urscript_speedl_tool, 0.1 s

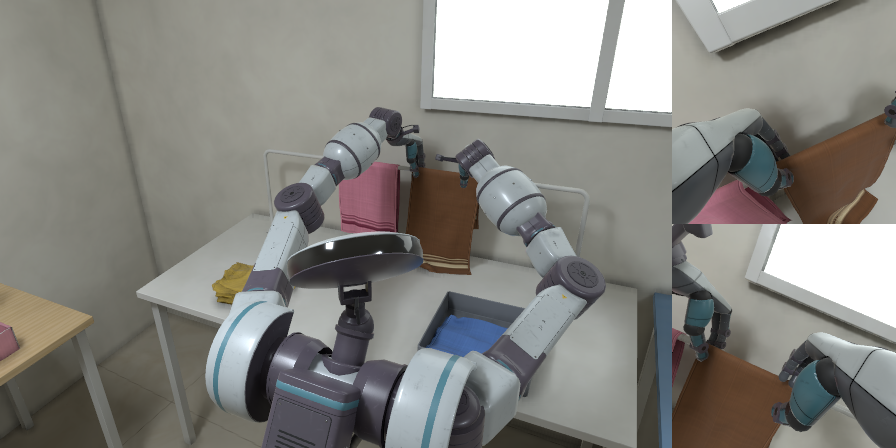R 398 625 1572, 2 87 49, 41 -45 79, 38, tips 22 29 153, 30 87 154, 6 87 155. L 257 647 1708, 22 98 -3, -46 7 -89, 10, tips 21 -43 154, 30 -75 155, 6 -72 156. Base. Camera 1816, -2 44 90, 100 4 0

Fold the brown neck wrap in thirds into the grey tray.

speedl(in_tool([0.002, 0.060, -0.017, 0.41, -0.02, 0.07]), a=5) # right
rq_move(174) # right
set_thumb([0.000, 0.000, 0.000]) # right
set_index([0.000, 0.000, 0.000]) # right
set_middle([0.000, 0.000, 0.000]) # right
speedl(in_tool([0.000, 0.000, 0.000, 0.00, 0.00, 0.00]), a=5) # left
rq_move(255) # left
set_thumb([0.000, 0.000, 0.000]) # left
set_index([0.000, 0.000, 0.000]) # left
set_middle([0.000, 0.000, 0.000]) # left
set_base([0.000, 0.000, 0.00])
